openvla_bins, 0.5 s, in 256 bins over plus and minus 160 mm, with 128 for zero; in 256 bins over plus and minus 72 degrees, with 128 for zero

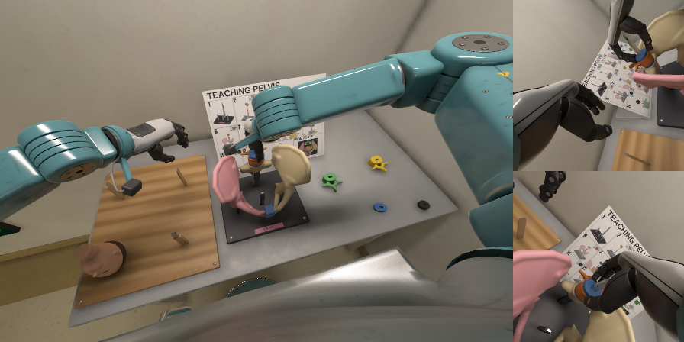R 0 -53 506, 6 58 81, -27 -78 57, 34, tips 16 23 124, 24 72 125, 6 71 125. L -206 -54 472, 2 28 96, -50 84 -23, 32, tips 15 -23 125, 23 -70 126, 7 -70 125. Base. Head -15 55. Camera 577, 0 -57 -82

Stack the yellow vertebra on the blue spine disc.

128 128 128 128 128 128 209 127 111 128 128 145 128 128 145 128 128 128 128 128 128 128 84 128 128 128 128 128 128 128 128 128 128 128 128 128 128
